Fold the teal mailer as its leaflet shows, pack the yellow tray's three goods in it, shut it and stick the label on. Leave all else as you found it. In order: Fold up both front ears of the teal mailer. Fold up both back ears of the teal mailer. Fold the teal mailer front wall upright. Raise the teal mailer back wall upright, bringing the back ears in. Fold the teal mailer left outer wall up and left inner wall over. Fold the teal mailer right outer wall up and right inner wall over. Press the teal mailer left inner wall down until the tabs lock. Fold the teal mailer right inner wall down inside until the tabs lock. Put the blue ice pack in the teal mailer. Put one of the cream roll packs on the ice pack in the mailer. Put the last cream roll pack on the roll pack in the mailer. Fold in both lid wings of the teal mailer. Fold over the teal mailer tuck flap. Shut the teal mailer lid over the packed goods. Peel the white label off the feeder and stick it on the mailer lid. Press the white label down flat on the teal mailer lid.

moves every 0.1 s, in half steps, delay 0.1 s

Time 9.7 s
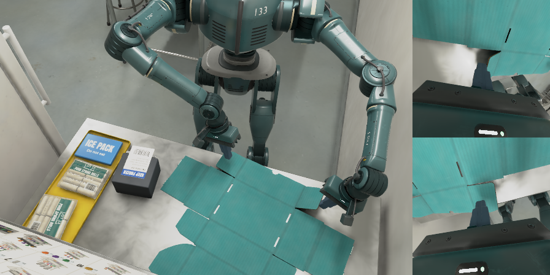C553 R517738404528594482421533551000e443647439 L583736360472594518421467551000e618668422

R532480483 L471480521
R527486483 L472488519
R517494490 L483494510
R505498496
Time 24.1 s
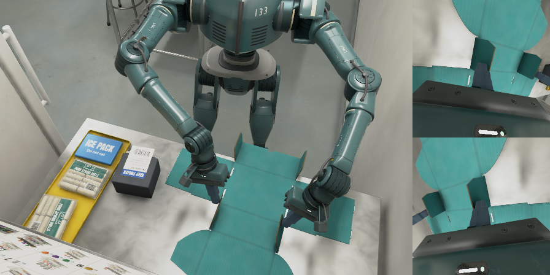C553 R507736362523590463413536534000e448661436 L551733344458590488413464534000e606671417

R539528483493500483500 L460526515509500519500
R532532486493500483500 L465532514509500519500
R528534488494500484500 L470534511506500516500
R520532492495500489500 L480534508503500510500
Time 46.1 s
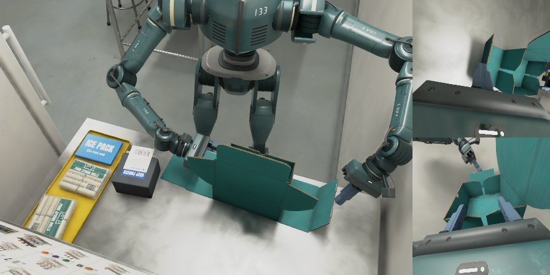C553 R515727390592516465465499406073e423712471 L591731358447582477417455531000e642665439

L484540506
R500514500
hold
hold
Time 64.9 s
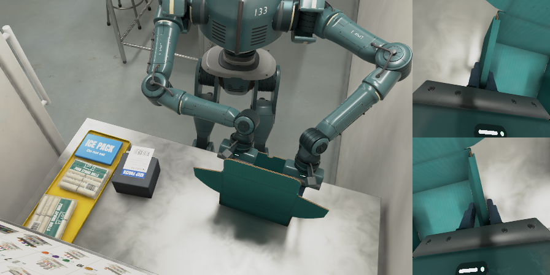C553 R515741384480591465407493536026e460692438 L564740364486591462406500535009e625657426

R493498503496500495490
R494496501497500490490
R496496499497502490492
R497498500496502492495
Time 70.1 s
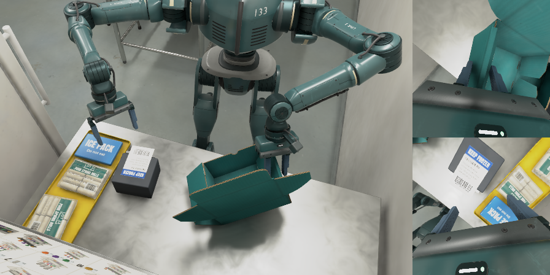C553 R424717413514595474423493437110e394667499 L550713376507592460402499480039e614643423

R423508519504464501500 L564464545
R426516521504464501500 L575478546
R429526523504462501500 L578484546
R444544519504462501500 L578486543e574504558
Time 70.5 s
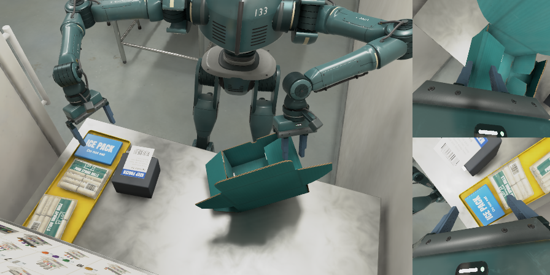C553 R407721417520596481443496418110e394667503 L565707387507591460402499481039e630642434

R461562514506464499500 L573488539e569508559
R484576508506464499500 L544494524e542510537
R500576503504466501500 Le512502511
R503550500502478501500
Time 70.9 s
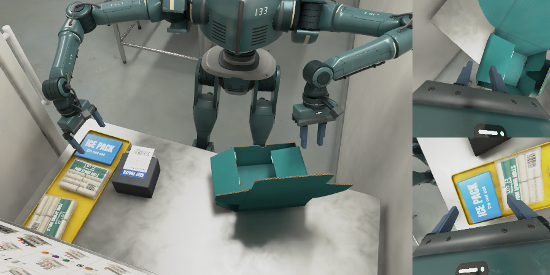C553 R403736420525597491467500406110e395670498 L575706392507591460402499481039e640643442

L498500499
hold
hold
hold
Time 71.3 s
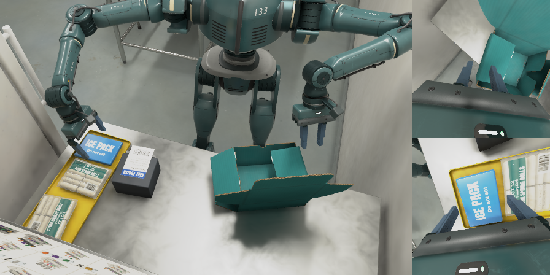C553 R403738420525597492470500405110e395671497 L575706392507591460402499480039e640643442

hold
R500500500 L496512495498502513530
L494522488497504528500
L492526487497504532500
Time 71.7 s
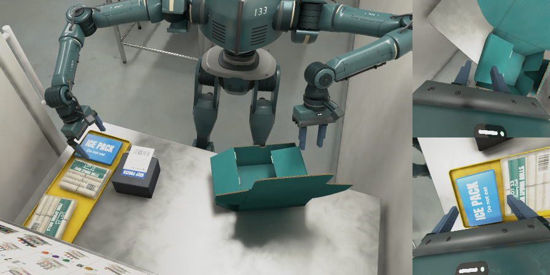C553 R403738420525597492470500405110e395671497 L574708391498591459402489482053e643646444

L490526486496504534500
L489526487494504533500
L491524489495504531500
L491524489497506532500
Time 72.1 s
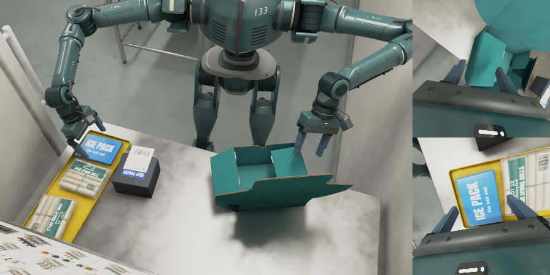C553 R403738420525597492470500405110e395670497 L572714388475586456407466486069e649654451

L492524487497506532500
L492524487495504531500
L491522489494504533500
L491522489496504534500
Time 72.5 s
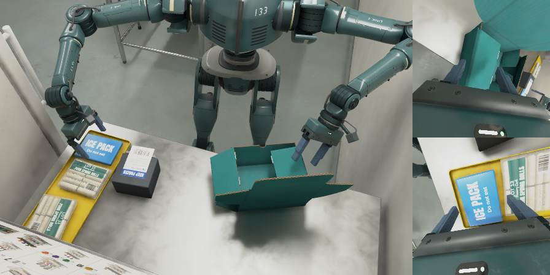C553 R403738420525597492470500405110e395671497 L570719385453576455418444491069e653660456

L494520488496504529500
L497512493497502518500
L500504497
hold
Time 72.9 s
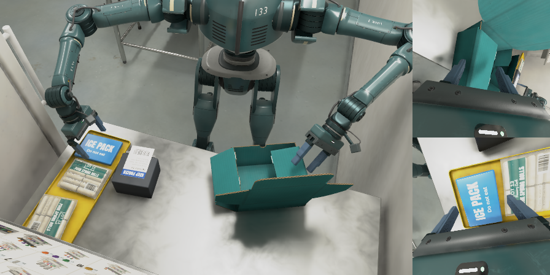C553 R403738420525597492470500405110e395670497 L570722383442567454427432494069e654663457

hold
R496460502500500500460 L489520502
R495418504501502498460 L480538503
R509406491505514493460 L485534504e488500479
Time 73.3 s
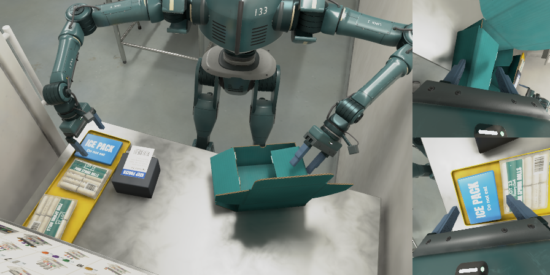C553 R402729420525597492469500405099e395669499 L568726384442568454426433494069e653663455

R529420474506526487500 L490518500501500498500
R548442453507530483500 L493512495502500484500
R563464439509530484500 L497514493502500470496
R569478434509530484500 L500512490503500465500
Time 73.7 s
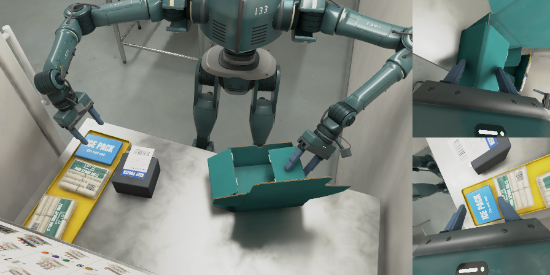C553 R412716411533594491450509414068e396667490 L566729383450574455419441493069e650662450

R571486431507532483500 L500514490504500463493e465478453
R573492429507532483500 L503518490502500462500
R573496429509532484500 L505524489503500461496
R573500432509532484500 L510532490506498460500
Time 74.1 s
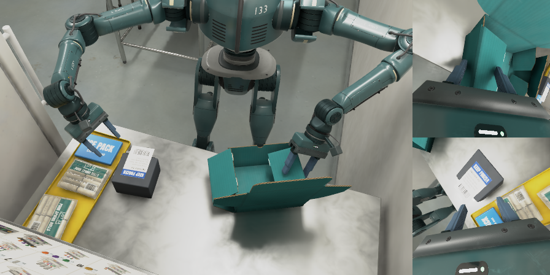C553 R427713396542590488433521429068e401668477 L565730381470585456407463494060e643658441

R576504431507532483500e527502445 L515540489506498457490
R577508430507532483500 L519552487507496456500e438488446
R578510432509530484500 L523564492508496454486
R580514436509530484500 L527574497510496455500
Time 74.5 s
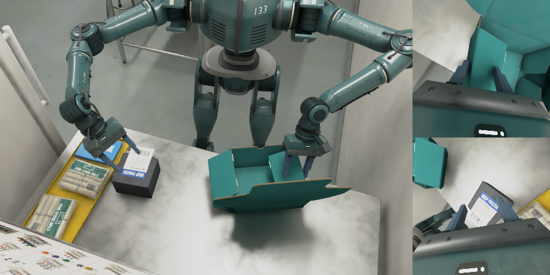C553 R444714382549585482422534448068e408669465 L565729380489589456401485494053e634653433

R581520435508532486500 L531580498512496459480
R484504501499494504500 L501508491502500501500
hold
L500512493500500493510
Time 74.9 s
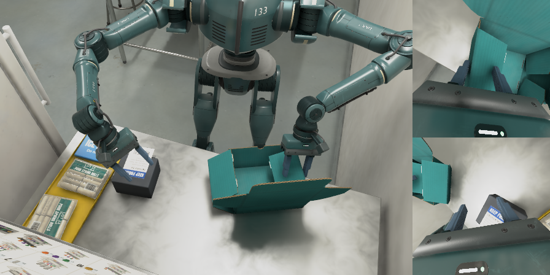C553 R447715379550585481420536452068e409670464 L565728379488589455401484494050e635654434

L500512503503500490503
hold
L504514501
L506510502
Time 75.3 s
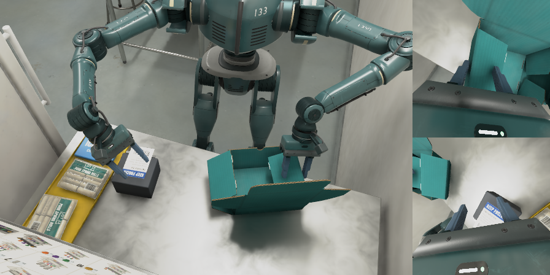C553 R446715380550585481420536451068e409670464 L564728379491589455401487494053e634653433

L506508502
L503508502
L503506502
L502504501
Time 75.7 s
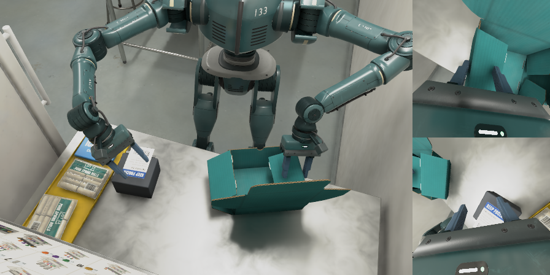C553 R446715380550585481420536451068e409670464 L565728379492589455401488494053e633653433

L502504501
hold
hold
hold
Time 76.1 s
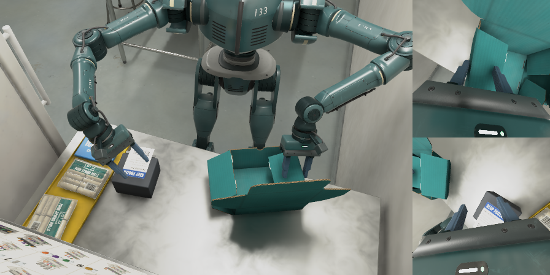C553 R446715380550585481420536451068e409670464 L565728379492589456401488494053e633653433

R530490499498486506524
R561482497496472512500
R577478496497468515500
R573478498497468515500
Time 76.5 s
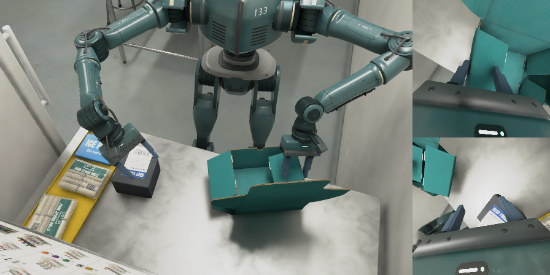C553 R457712379546588487427529438087e413668459 L565728379492589456401488494053e633653432

R573478498495468514500
R571480497495468514500
R573482498495468514500
R573484498494468515500
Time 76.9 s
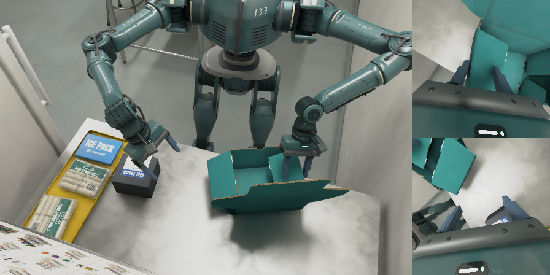C553 R473707379539592495442519421092e422664450 L565728379492589456401488494053e633653432

R572488499495470514500
R574492499495470514500e552476465
R573496501497468515500
R575498502497468515500
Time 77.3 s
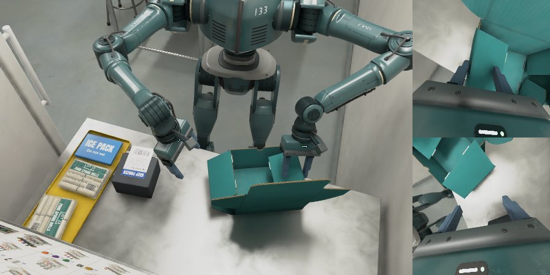C553 R489705379529596500461511408092e433659442 L565728379492589456401488494053e633652432

R574500503495468514500
R574502503495470514500
R574506503495470514500
R574508503494468515500
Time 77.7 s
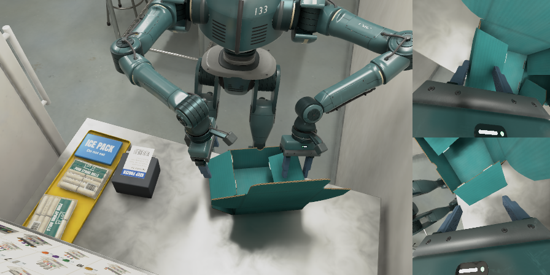C553 R505706379518598502484505401092e448657436 L565728379492589456401488494053e633652432

R574512503494468515500
R572520502495470514500
R560536501496478509500
R547552499498486506500
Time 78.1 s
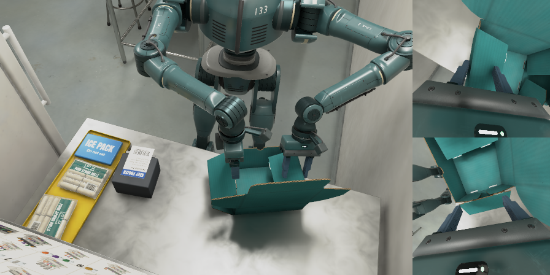C553 R520710380508600501505501400092e463658433 L565728379492589456401488494053e633652432

R526566494
R509568494
R499544494
hold
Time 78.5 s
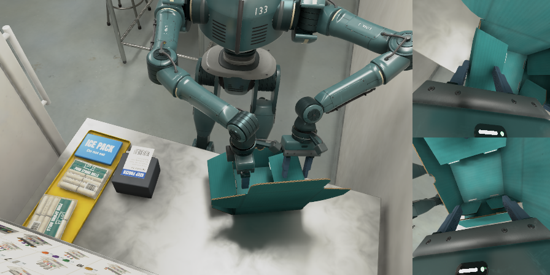C553 R524723379506600501508501400092e468664432 L565728379492589456401488494053e633652432

R500500500
hold
R497500500
R486498500
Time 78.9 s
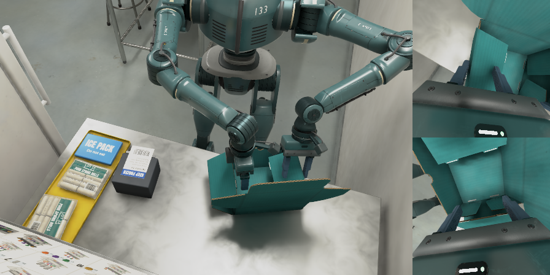C553 R523723379507600501508501400092e467664432 L565728379492589456401488494053e633652432

R471498499
R470502501
R476510500
R481514499
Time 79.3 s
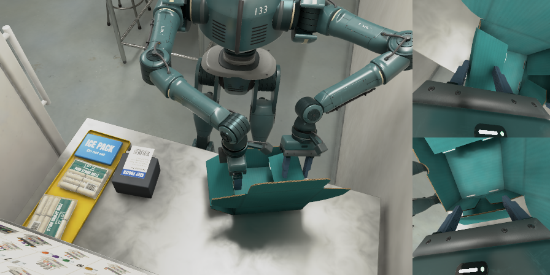C553 R518723379507600501508501400092e462664432 L565728379492589456401488494053e633652432

R482514497
hold
hold
R500500500
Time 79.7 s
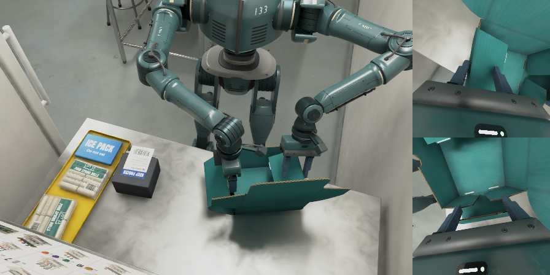C553 R515725379507600501508501400092e460665433 L565728379492589456401488494053e633652432

hold
hold
R500506500
R500512500
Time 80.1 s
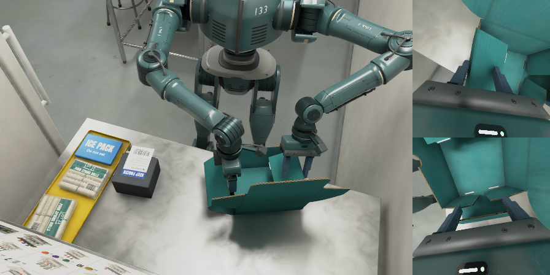C553 R515726379507600501508501400092e460665433 L565728379492589456401488494053e633652432

R500516500
R501514498
R501516498
R500516500500500500492
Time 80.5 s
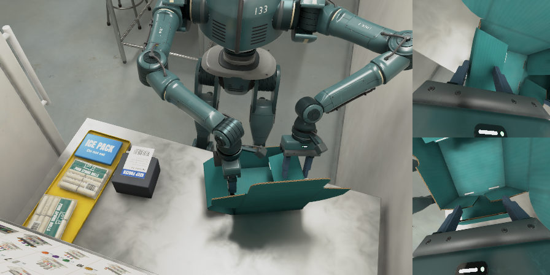C553 R515727379507600501508500400091e461666433 L565728379492589456401488494053e633652432

R500518500
R500520500500500500484
R500520500
R500518500502500501492
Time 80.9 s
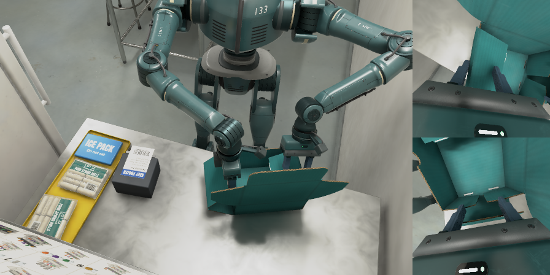C553 R515728379507600500508499400074e460666433 L565728379493589456401489494053e633652432

R499520502
R500518500502500501494
hold
hold
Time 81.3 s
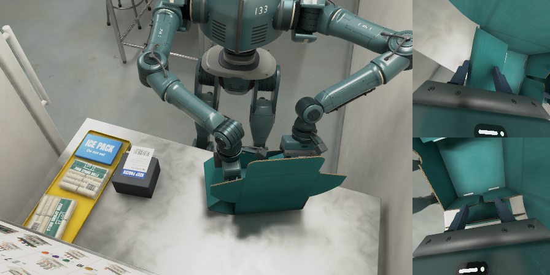C553 R516728379506600500508500400059e461667433 L565728379492590456401489494053e633652432

hold
L500510497502498504500
L500520497505496506500
L501528496506498502500
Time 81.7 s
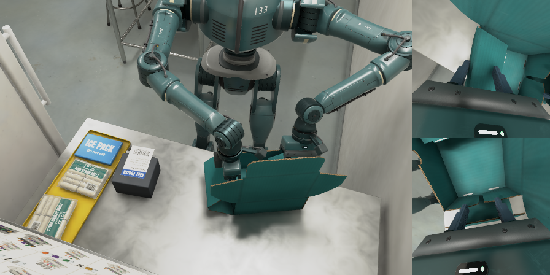C553 R516728379506600500508500400059e461667433 L565730379491590457401487492053e633653432

L501530496502500497497
L505530493501500491500
L506526492502500487508
L503516492501500488500
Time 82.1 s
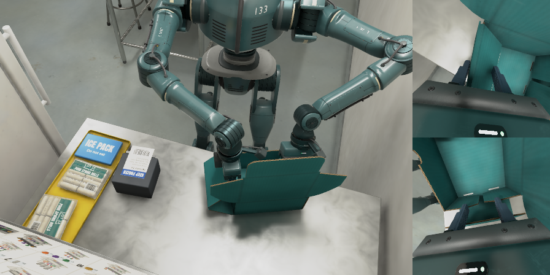C553 R516728379506600500508500400059e461667433 L566736378496591459401492492051e630655429

L503506495
hold
hold
hold
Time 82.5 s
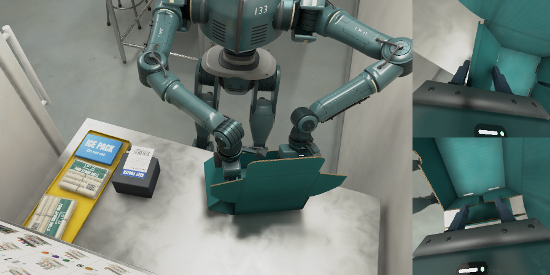C553 R516728379507600500508500400059e461667433 L566736378498591459400495492051e629655429

hold
hold
hold
L501502498
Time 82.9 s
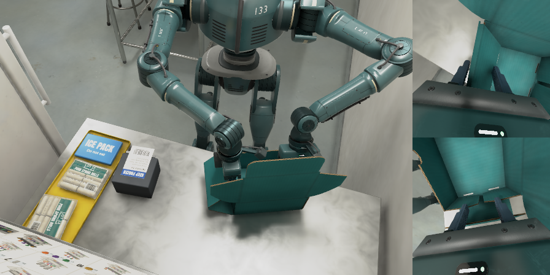C553 R516728379507600500508500400059e461667433 L566736378498591459400495492051e629655429

hold
hold
L502508497502500494493
L503514495501500488488
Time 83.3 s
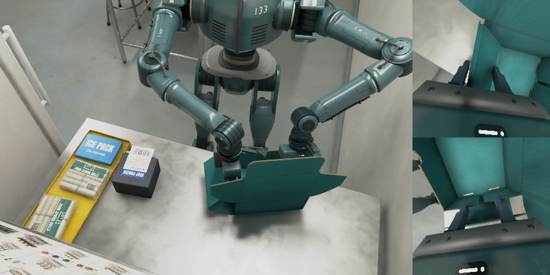C553 R516728379506600500508500400059e461667433 L566737378500591459400496492050e628655428

L503516495500500486500e476496485
L507514497502500487491e475492487
L508510499501500491500e487496494
L506510499501500496490
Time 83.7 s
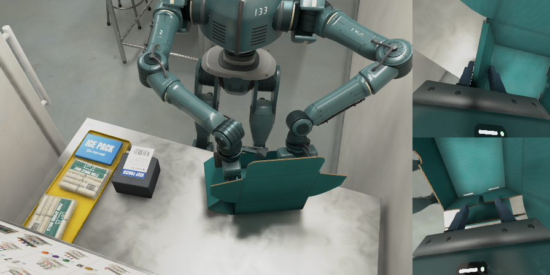C553 R516728379506600500508500400059e461667433 L568739377508591460400505492033e624654426

L508506499
L504502498500500500490
L506498499499500504490
L504496498499500509491
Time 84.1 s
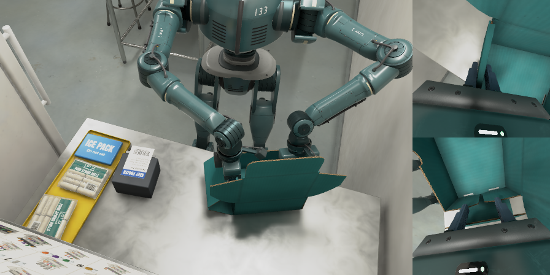C553 R515728379506600500508499400059e461667433 L569739378507591460400504492013e626655427

L504496498500500510493
L504498498499500509495
R497516500 L501496498500500507495
hold
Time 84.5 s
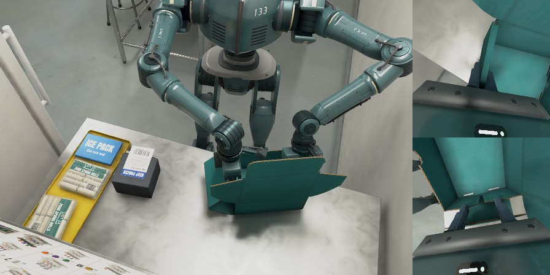C553 R516728379507600500508500400060e461667433 L570739377503591459400499492009e629655429

L498494499
hold
hold
L503504500501500496500
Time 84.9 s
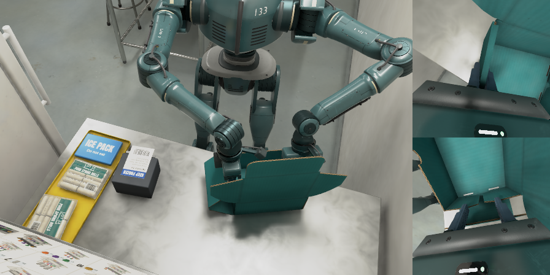C553 R516728379507600500508500400060e461667433 L570739378503591459400500492009e629655429

L507512500502500487510
L510520500501500481505e477510484
L510524500502500480500e476512483
L504518498
